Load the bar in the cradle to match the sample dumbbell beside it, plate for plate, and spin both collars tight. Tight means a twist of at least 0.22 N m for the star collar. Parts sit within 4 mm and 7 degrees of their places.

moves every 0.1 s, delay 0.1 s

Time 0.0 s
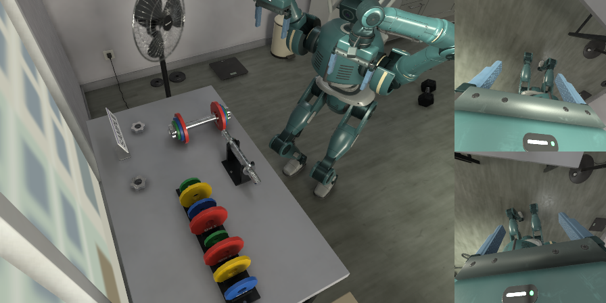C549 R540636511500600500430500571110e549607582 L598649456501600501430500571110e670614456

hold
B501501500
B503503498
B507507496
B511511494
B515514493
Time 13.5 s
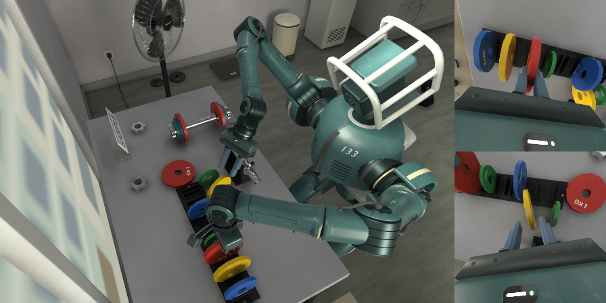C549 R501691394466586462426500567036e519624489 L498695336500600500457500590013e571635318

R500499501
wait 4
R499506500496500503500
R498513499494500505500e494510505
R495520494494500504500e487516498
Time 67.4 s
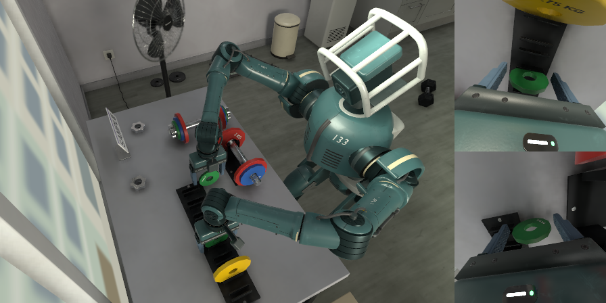C549 R485713404497600499590503544091e500640477 L494713346500600500409500458091e565651323

hold
hold
hold
hold
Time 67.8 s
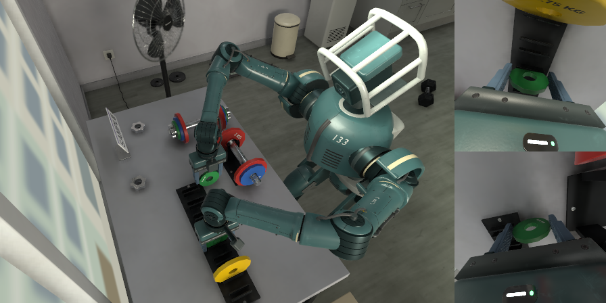C549 R485713404498600499590502544073e500640477 L493713346500600501409500458073e565651323

R500498500 L500498500
R501490500 L500489500
R501480500 L500479500
R500474502 L502475502500500499500
R497474504 L505478505501500497500
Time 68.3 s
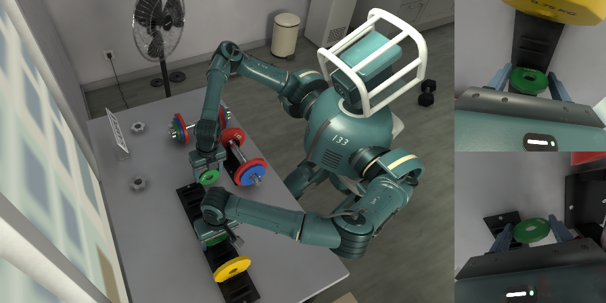C549 R485709404498600499590502544073e501639478 L493709346500600501409500458073e565650324

R490476514 L514484515503500493500
R483478525 L525490527506500488500e499493505
R479481537 L534494538507500485500
R479483545e505499536 L538497542507499485500
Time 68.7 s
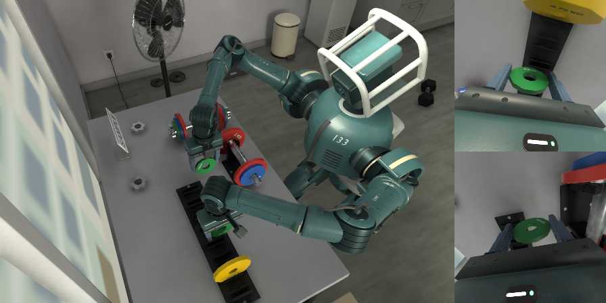C549 R481699410498600499590502544073e502637483 L499703352509599505410511458073e565647325

R483486550500500499500e508501541 L541499544507500485500
R489489552e509504542 L541500545508500485500
R498493551501501499500e511507543 L541500545508500485500
R507495549e514508543 L539501543507499486500
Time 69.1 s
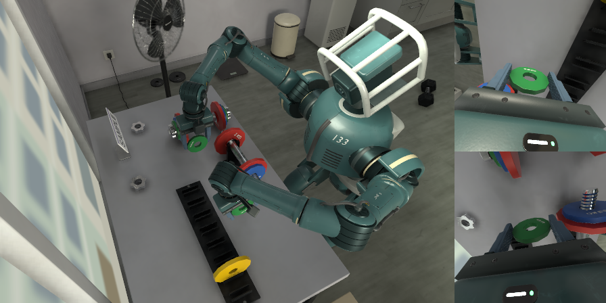C549 R474694430499600499590502544073e506637500 L516702370530594515415534460073e565646326

R517499542e515509540 L532501535505500490500
R526504534e515512537 L522500525503500493500
R534512526e514513532 L511499513
R538517520e513515528 L504500505
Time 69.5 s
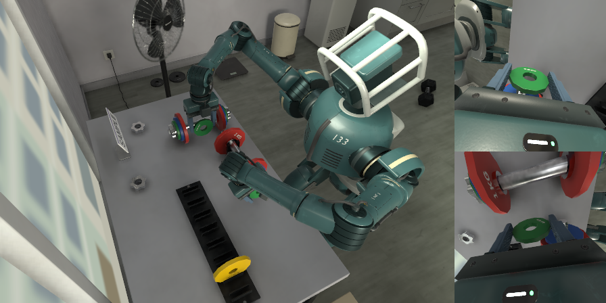C549 R482694449499600499590501544073e513643520 L530702385545587521422550462073e564647327

R534518513e510512520
R524515507
R512509502500500499500
R504503501
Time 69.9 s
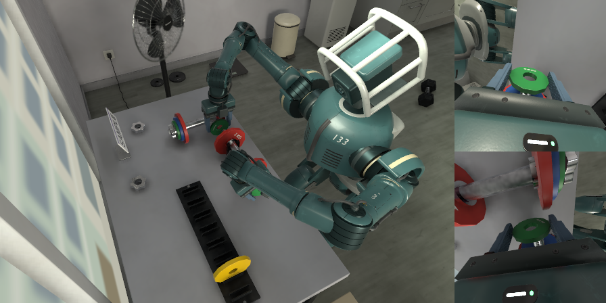C549 R494700454499600500590501544073e516647526 L530702385545587521422550462073e564647327

hold
hold
R502500496 L499501503501500500500
R504500493 L497502506
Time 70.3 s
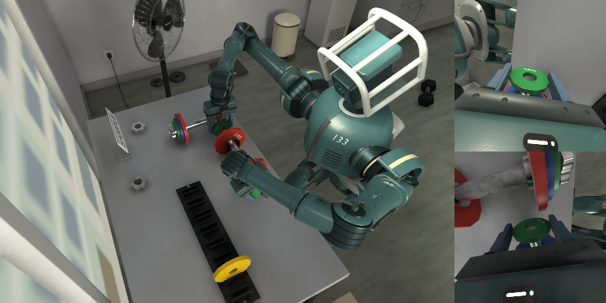C549 R495701454500600500590500544073e516647527 L530702385545587521422550462073e564647327

R505500492 L496501508501500501500
R504499492 L496500508
R504499491 L496499509
R504499491 L496499509
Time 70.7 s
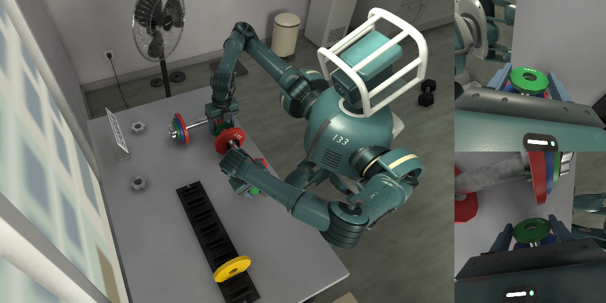C549 R496702451500600500590500544073e515646524 L529703388544587522422550463073e562648328

hold
R501499498 L499500502
hold
hold
R503499494 L497499506
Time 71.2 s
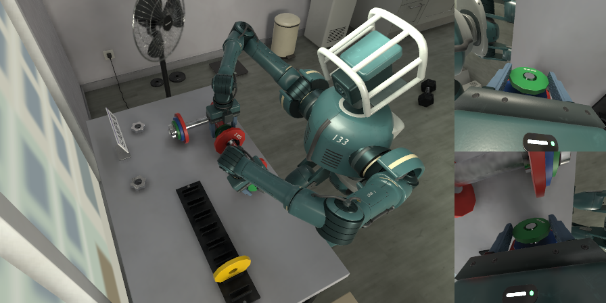C549 R497702448500600500590500544073e514645522 L528703390544587522422550463073e561648330

R506499489 L495499512
R507499486 L494499514
R506499488 L494499512
R505499491 L496499508
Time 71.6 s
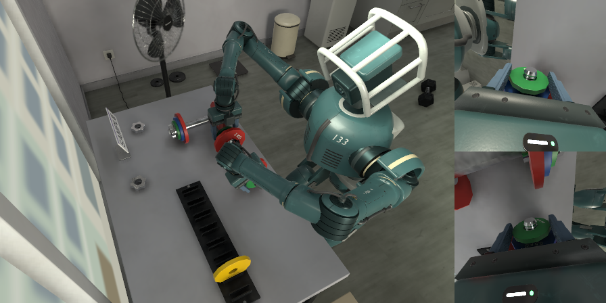C549 R499702445500600500590500544073e513643519 L526703394544587522422550463073e559648333

R503500495 L497500505
hold
R501501498500500500513 L499501502500499500513
hold
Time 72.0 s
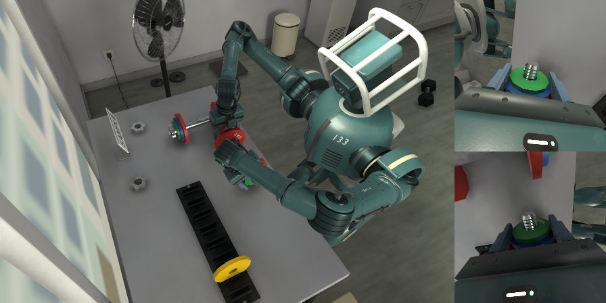C549 R500702443500600500590500543073e512641517 L525703396545587522422550463073e557648335

hold
hold
R500499500 L499499499
R499493502 L497492496
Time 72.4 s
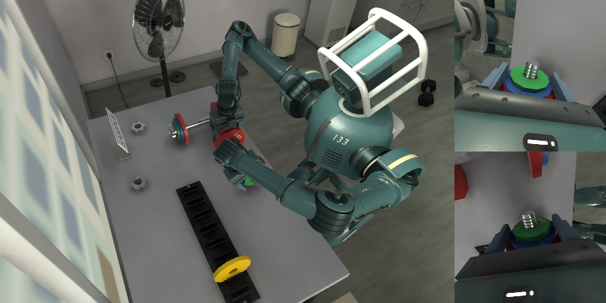C549 R500702442500600500590500543085e512641517 L525703397544587522422550462086e557648335

R500484503 L495484493
R497476508e508494507 L498480490499500503500
R495471511e510494508 L501479490497500506500
R493466515e510496510 L502479490494500511500e517476495
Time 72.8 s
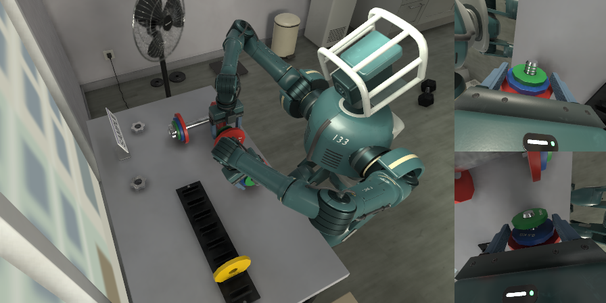C549 R500696444500600500590500543086e514640518 L524698394543587522421549462086e558646335

R492464517e509497509 L502479491492500514500
R493470515e507497507 L503479491491500516500
R495479510e505498504 L503479491491500517500
R498489505 L503479491491500516500
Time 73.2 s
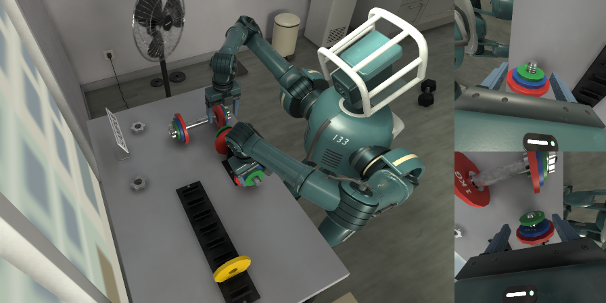C549 R497682450500600500590500543086e518639522 L525689390526596513414529458086e566636332

L503479492492500515500
L503483493494500513500
L502488495495500509500
L501494497497500504500
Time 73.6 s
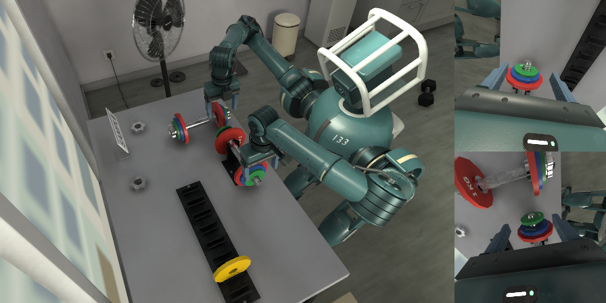C549 R496679451500600500590500543086e518639523 L526681386502600502410503456086e576627330

hold
hold
L500500500
hold
B500497500
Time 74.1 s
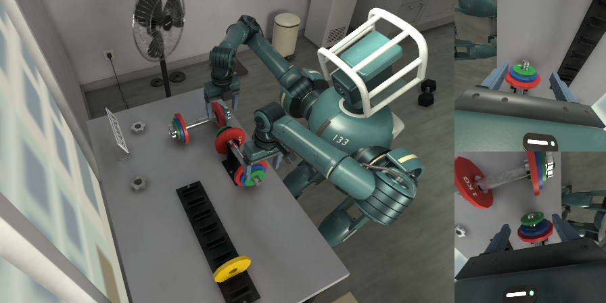C549 R496680451500600500590500543086e518639523 L526679386500600500410500456086e577626331

B499492500
B498486500
B497480500
B497476500
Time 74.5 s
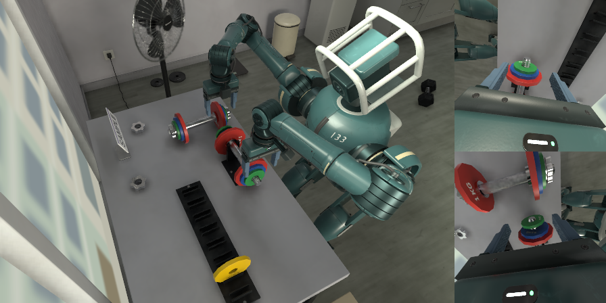C549 R495680455500600500590500543086e517639525 L525680390500600500410500456086e576626333

B496472500
B496468500
B496465500
B495463499
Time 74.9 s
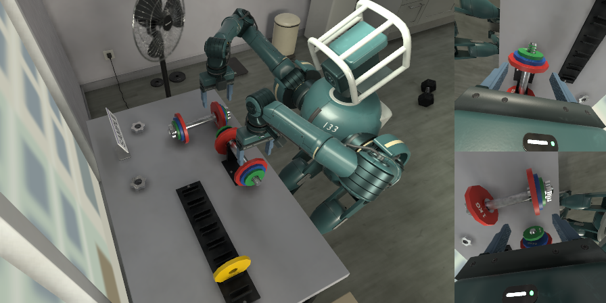C549 R491679469500600500590500543086e512639540 L520679403500600500410500456086e571626348

B495462499
B495462500
B495464500
B495466500
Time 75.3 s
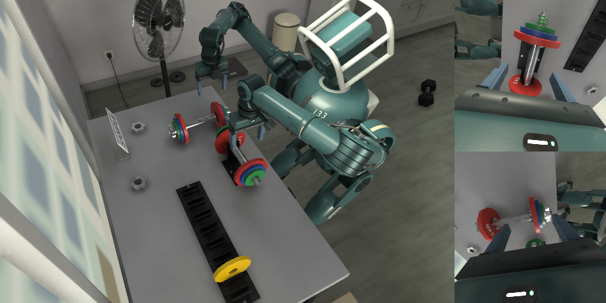C549 R486680482500600500590500543086e509639551 L516680417500600500410500457086e567626359

B496468500
B497471500
B497475500
B497480500
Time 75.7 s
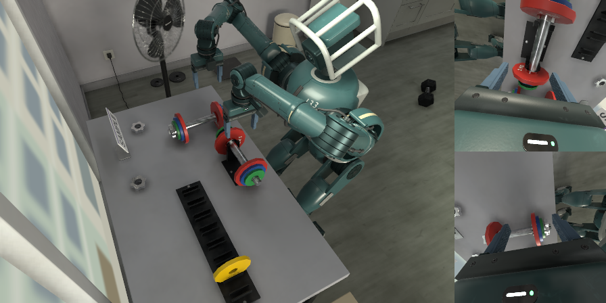C549 R482680495500600500590500543086e505639564 L512680429501600500410500457086e563626372

B498486500
B499492500
hold
hold
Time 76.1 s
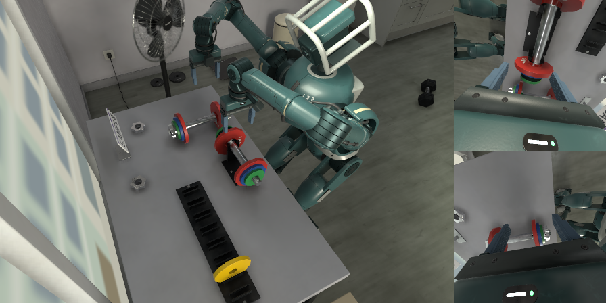C549 R481680500500600500590500543086e503639571 L510680434501600500410500457086e561626379

R493503496497501499489 L488499496502496503489
R484508492493503498500 L474498491504491506500
R474513488488505497500 L459498486506486510500
R468515485485507497500 L450499482508483513500
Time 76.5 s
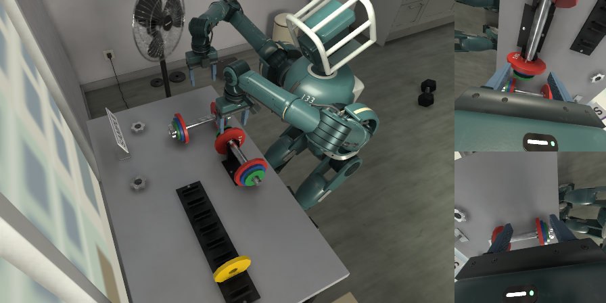C549 R476682497501600494591501541075e502640571 L503679432495600503414497449075e560627378

R465516484483507497500 L445503480509482515500e496510494
R464516483483507497500 L443509479509481515500e494511495
R464516483483507497500 L444514480509481515500
R463516482483507497500 L445517481509481515500
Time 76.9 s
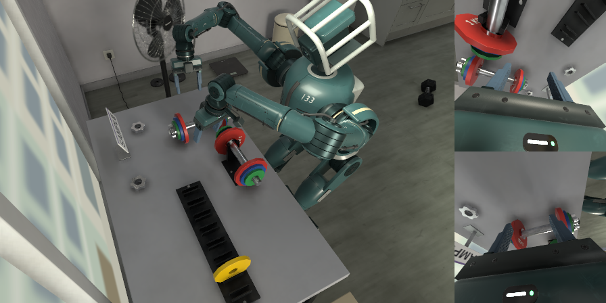C549 R462688491504595470595506530075e498647571 L480681424473596512432489428075e558632376

R463516483482507497500e491514496 L447521480509481515500
R463515483483507496500e492512495 L448523481508482515500
R464515483483507496500e490512492 L449525481508482514500
R464514483483507497500 L449526481508482514500
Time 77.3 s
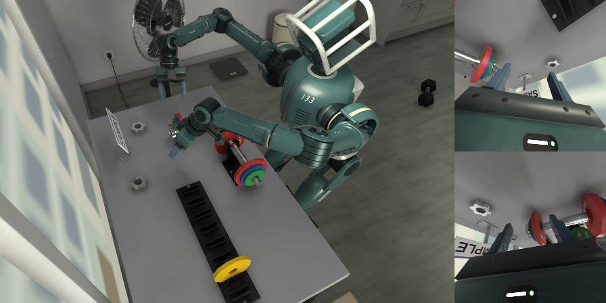C549 R446695484504585447598507519075e495652570 L459690416451586513456488411075e553639375

R463514484483508497500 L450526480509482515500
R463514484483508497500 L450526480509482515500
R463514483482507497500 L450525480508482514500
R463513484482507497500 L452524481508483513500e477522520
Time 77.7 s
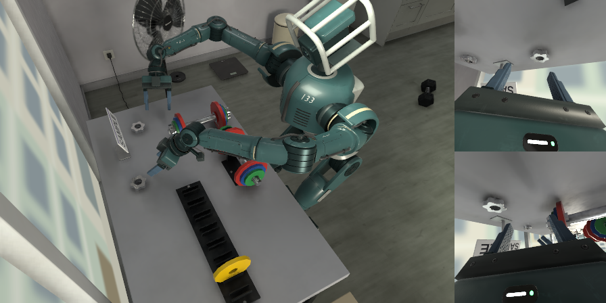C549 R431701477501569428600505506075e489659565 L438701408433574508482494402075e546648377

R463513485483507497500 L462520485506487510500e480520519
R464512485484507497500 L473515490503493507500
R470511487488505498500 L486508495501497503500
R478509491493503499500
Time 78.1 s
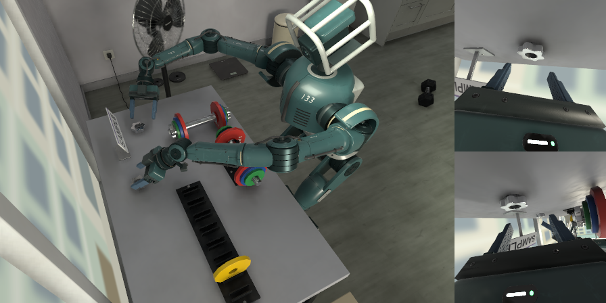C549 R414707470496549413600501495075e482671554 L423709402424565502498500400075e537658385

R488504495497502499500
hold
hold
hold
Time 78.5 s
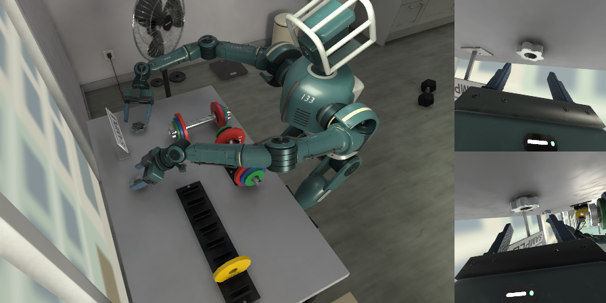C549 R411708469495547412600500494075e481673551 L423708402424565501498500400075e537658385

R500509499 L499510502500501500500
R499519498500501500500 L498519504
R499524498 L498524504500501500500
R500519500500501500461 L499519502500501501461
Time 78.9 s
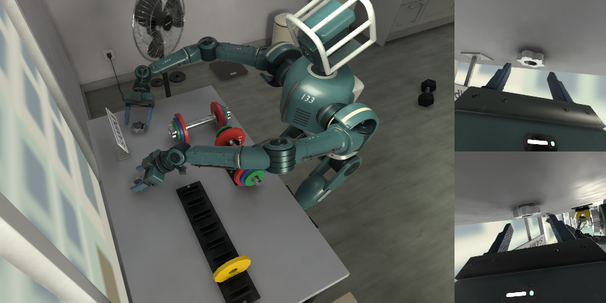C549 R411713469494547412600500493075e481675551 L422713403424565502497500400075e536660386

R500511500 L500512500
R500504500
R500501500
hold
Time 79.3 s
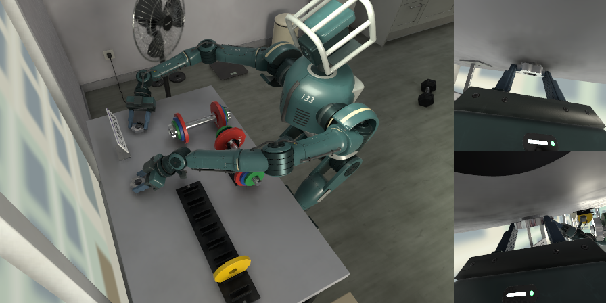C549 R410717469493547412600500492054e481678550 L422718404423564503496500400054e536663386

hold
R500499500 L500498500
R501489500 L500489500
R501479500500501499500 L501481500500499499500
R503474501502506495500 L504480499503496497500
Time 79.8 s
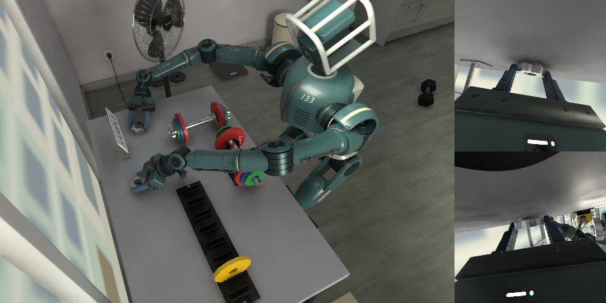C549 R411716469494547412600499492054e481677551 L422717404423564503496500400054e536662386

R505477501504512489500e505474512 L507487498505492493500
R508479501506517484500 L512491495509487489500
R513480501507520482500 L517492494511482486500
R517481501508521481500 L523492492512480484500
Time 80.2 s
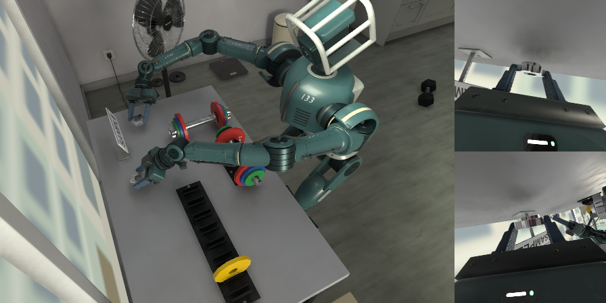C549 R412706469488553416596486477054e483667555 L425710402430571499508507401054e536658387

R519481501508521480500 L526492492513480484500
R521482502508521480500e511469505 L529493490513480484500
R523482501507522480500e510476505 L532493490513480483500
R524482502507522480500e508483504 L534493491513480483500
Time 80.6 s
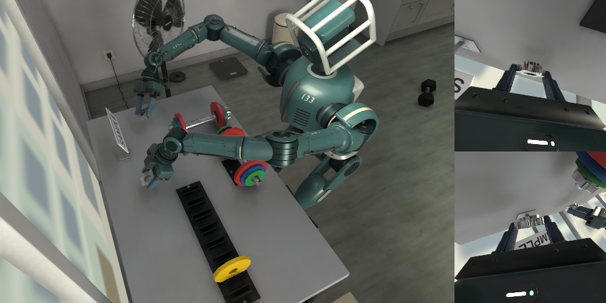C549 R420699469481566428579466448054e488653559 L435707399449586495539518410054e537654387

R525481502507522480500e506486501 L535492490513480483500
R526482501508521480500e506483497 L536494490513480483500
R527482500508521480500e504484494 L536494490512479483500
R528484500508521480500 L536494491512479483500
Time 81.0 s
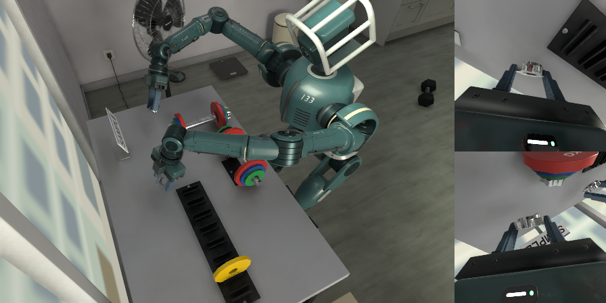C549 R431691470481578441547455424054e491646560 L450705394472596501568520429054e539651385

R529485500507522480500 L537494491513480483500
R529486499507522480500e503484489 L538495491513480484500
R529488498507521480500e501489489 L538495490513480484500
R529490497507521480500e501489487 L537495492513480483500
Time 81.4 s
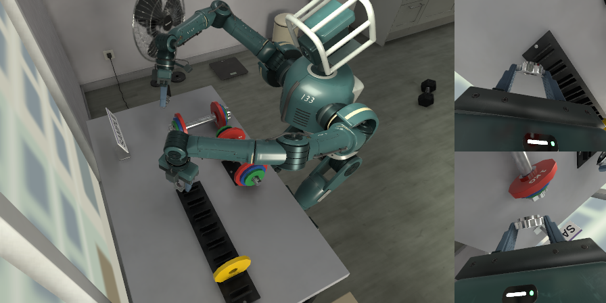C549 R444684469490589456503456410054e493638555 L467702390496599515591509459054e545650378

R529492496507521480500 L537495492513480483500
R529494495508521480500 L537495492513480483500
R529496493508521480500 L537495492513480483500
R529499492508521480500 L537495492513480483500
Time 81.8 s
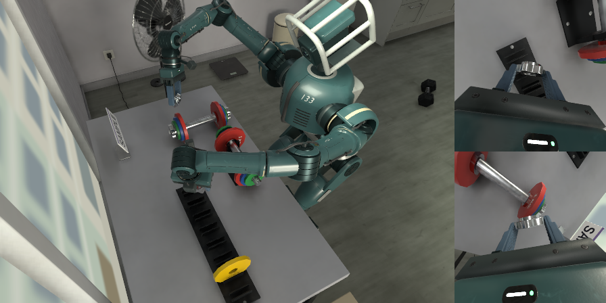C549 R454682468503594465470468410054e493634551 L480700387511594532599494484054e549651372

R529501491507521480500 L537495492513480483500e524502478
R530504490507521481500e495502490 L537495492513480484500
R530506488507521481500 L537495492513480484500
R530509487507521480500 L537494492513480483500
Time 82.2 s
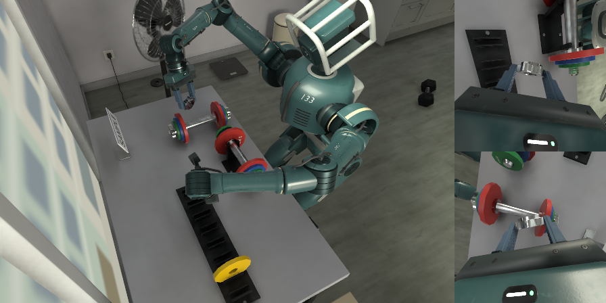C549 R467682464521594472438490422054e493632545 L495698383520583553595470510054e559652362

R530509486508521480500 L537494491512480483500
R529511485508520480500 L536494491512480484500
R528511485507519482500 L535494492512481485500
R524510486504514487500 L530495492509487489500
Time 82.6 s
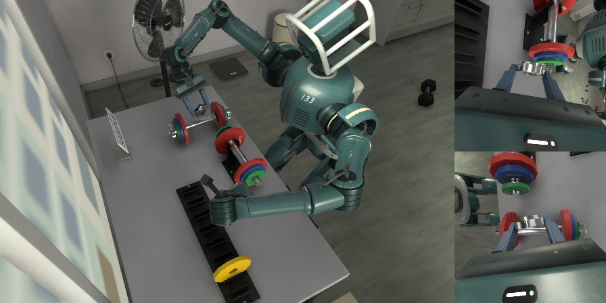C549 R479686458539588473419519445054e491633541 L511696380520567572579446529054e574655353

R520508489502509492500 L524497493505493494500
R511505494501504496500 L514498496502498497500
R504502498
hold
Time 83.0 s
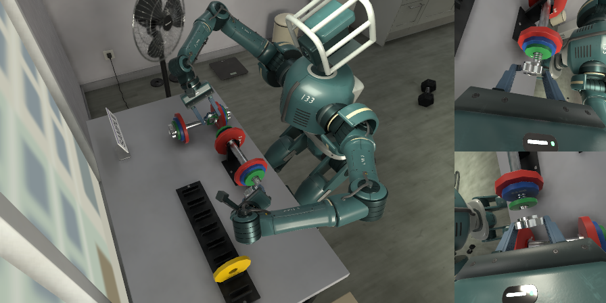C549 R487690453547583470415533459054e490633539 L521694377517558580568434533054e585657349

hold
R506508501 L506505505
R513517501 L513510511
R518524501499501500500 L517514515e521502496
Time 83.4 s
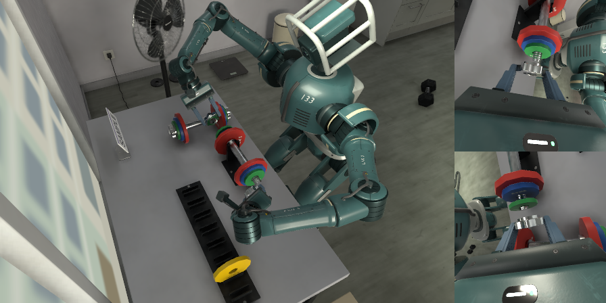C549 R488691453546583470415533459054e490634539 L522695378517558580568434533054e586657348

R518525500 L517514517
R516521498499502499500 L513511517
R514514494 L507507515501500501500
R509507493499501499500 L502503511
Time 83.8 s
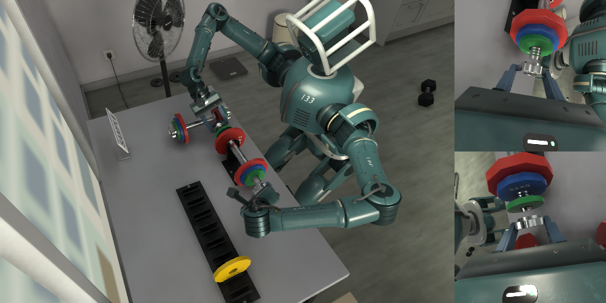C549 R495701453546583469414533460054e489636541 L528700384517558580568434533054e593658347

R505502494 L499501507
R503499495 L497500505
R503499495 L498500504
hold
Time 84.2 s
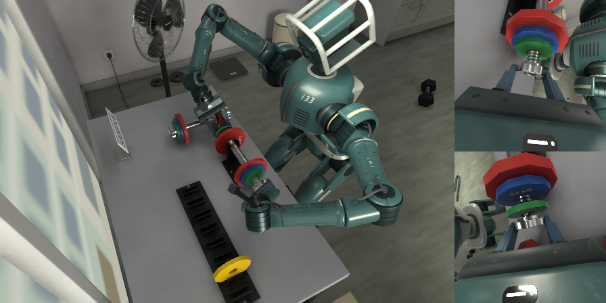C549 R498703451547582468414533460054e489636539 L529701388517557580568435532054e594659347

R502498496 L500500500
hold
hold
L500500500
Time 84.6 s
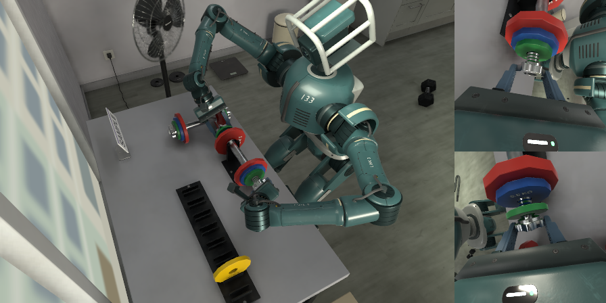C549 R498703450547582468414533460054e488636539 L528701389517557580568435532054e593659347

R501498497501500497500 L499500501499500503500
R502497498504500491500 L499500502496500509500
R502498498506500486500 L498501502493500514500
R501498499507500485500 L498500502492500515500
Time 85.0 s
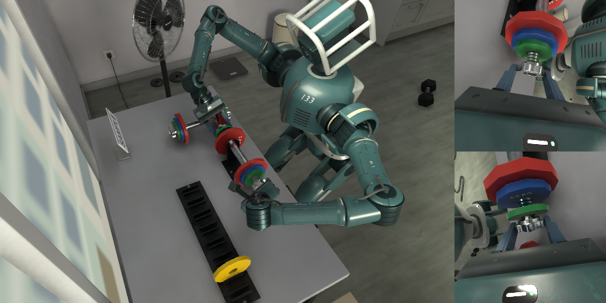C549 R498703450551581470416539461054e488637537 L528701389514560579572439534054e595659346

R501499500507500484500 L498500502493500515500
R501499500507499484500 L498500502493500516500
R500499501505499488500 L499500500494500513500
R499499504502500494500 L501500498
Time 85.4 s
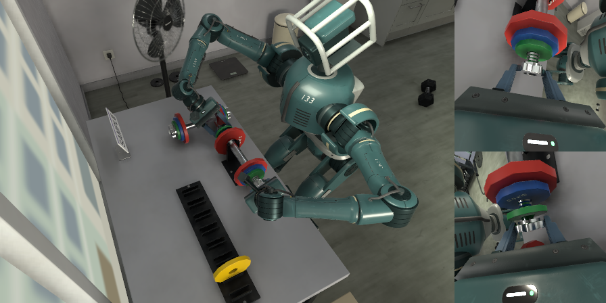C549 R499703450570569479429562466054e483643530 L528702389498571571584463540054e605660346

R498499505 L501500497
hold
hold
R500500500501500500500
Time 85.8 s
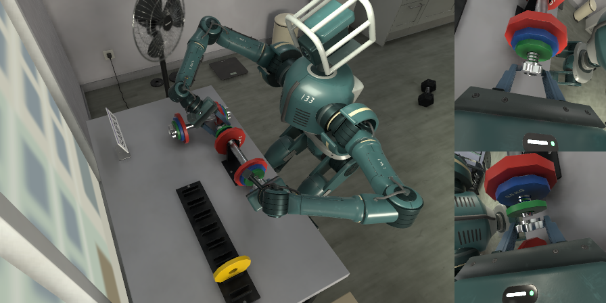C549 R498703452572567479431564467054e483644531 L528702389496571570585465540054e605660346

hold
hold
R500500498497500506500
R501500496494500512500e507486508
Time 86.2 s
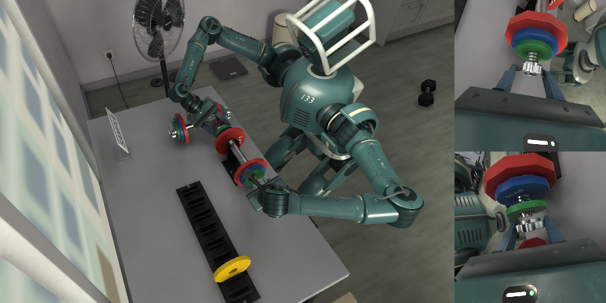C549 R498703452572567480431564468054e483644531 L528702389496571570585466540054e605660346

R501499497492500515500
R500500499492500515500
R499500499493500515500
R499500499493500514500
